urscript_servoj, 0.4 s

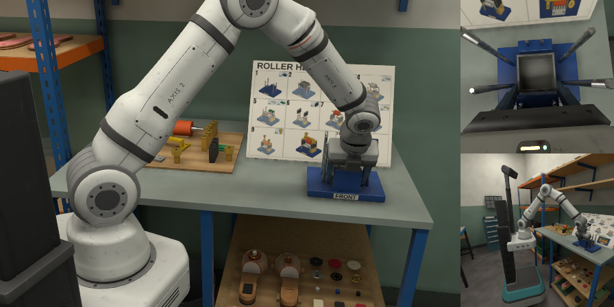R joints 42 35 101 38 37 -89, 553 -341 48, 40 13 -91, 30 -95 0, 76. Torso joints 417. Base. Camera -446 -480 547, 83 38 -41, 42 -91 1
servoj([0.7415, 0.6188, 1.7587, 0.6559, 0.6412, -1.5606])
rq_move(80)
set_torso([0.417])
set_base([0.000, 0.000, 0.0000])

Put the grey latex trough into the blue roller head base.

servoj([0.7444, 0.6088, 1.7589, 0.6481, 0.6500, -1.5535])
rq_move(45)
